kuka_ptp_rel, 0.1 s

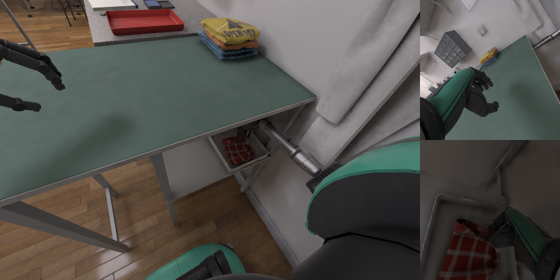R joints 23 38 -10 70 26 -55 30, 525 -462 581, -15 8 -99, 86 -47 -17, 1, tips 14 36 126, 20 52 126, 4 53 126, -12 47 121, -27 49 110. L joints 51 39 -18 111 89 -74 -26, 514 95 1003, 16 -41 -90, -32 84 -44, 40, tips 15 -19 124, 21 -74 125, 4 -74 125, -13 -75 121, -28 -76 110. Torso joints 185. Base. Head -28 42. Camera 158 -39 1222, 51 -35 -79, -46 -88 9

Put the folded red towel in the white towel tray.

R: PTP_REL {A1 2.26, A2 -0.43, A3 -0.71, A4 -2.89, A5 1.07, A6 0.31, A7 -2.26}
R: GRIP(0.0)
L: GRIP(40.3)
